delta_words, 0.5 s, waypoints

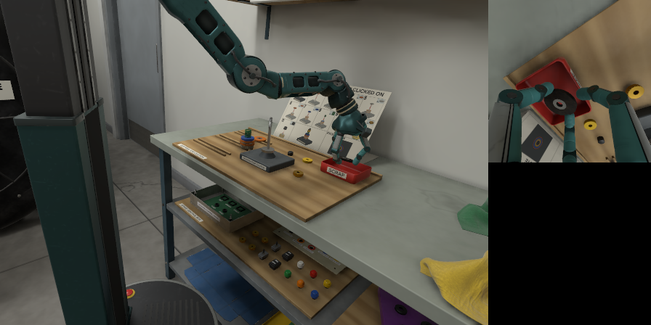R 337 323 852, 4 100 4, -95 3 32, 50, tips 0 -38 152, 18 11 148, -34 20 152. Base. Camera 398, 2 38 92, 100 -6 0

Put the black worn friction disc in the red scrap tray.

R left 1 down 21 away 1 tipaway 0 close 15t500512497i500501501m517492495 B500500500
